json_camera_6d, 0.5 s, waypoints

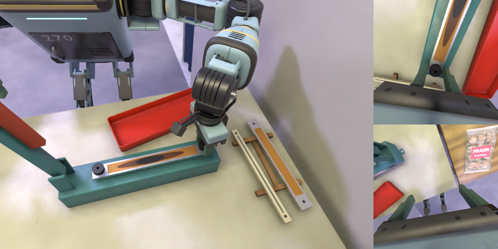R -473 -71 525, -4 61 79, -100 4 -8, 110. L 46 53 635, -3 60 80, -36 -75 55, 38. Base. Camera 636, 4 -61 -79
{"right": {"position": [-0.473, -0.071, 0.525], "rotation": [0.079, 0.794, -0.603, -0.996, 0.037, -0.081], "gripper": 0.110}, "left": {"position": [0.046, 0.053, 0.635], "rotation": [-0.934, 0.265, -0.241, -0.356, -0.753, 0.553], "gripper": 0.038}, "base": [0.000, 0.000, 0.000]}

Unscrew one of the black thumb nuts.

{"right": {"position": [-0.473, -0.070, 0.525], "rotation": [0.079, 0.794, -0.603, -0.996, 0.037, -0.081], "gripper": 0.110}, "left": {"position": [0.046, 0.053, 0.635], "rotation": [-0.736, -0.552, 0.393, 0.677, -0.576, 0.459], "gripper": 0.038}, "base": [0.000, 0.000, 0.000]}
